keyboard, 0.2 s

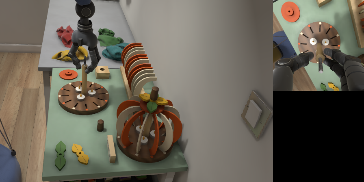R -150 648 1084, 0 100 1, 96 0 -26, 26, tips 0 -25 177, 15 24 178, -15 24 178. Base. Camera 830, 8 57 82, 99 -13 0

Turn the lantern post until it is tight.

> s1 k1 q11
